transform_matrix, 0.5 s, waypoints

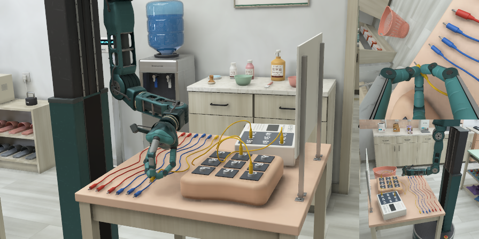R 319 -288 66, 0 -64 -77, -3 77 -64, 3, tips 0 -6 148, 10 6 150, -11 6 150. Base. Camera 912 -1449 552, -39 89 -24, 92 39 -4
matrix: -1.000 -0.028 0.001 0.319 -0.022 0.771 -0.637 -0.288 0.017 -0.636 -0.771 0.066; gripper: 0.003; thumb: 0.000 -0.006 0.148; index: 0.010 0.006 0.150; middle: -0.011 0.006 0.150
base: 0.000 0.000 0.000

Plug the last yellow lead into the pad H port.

matrix: -0.998 -0.048 -0.034 0.369 -0.048 0.999 -0.005 -0.234 0.034 -0.003 -0.999 0.123; gripper: 0.000; thumb: 0.000 -0.005 0.147; index: -0.001 -0.001 0.143; middle: 0.000 0.000 0.144
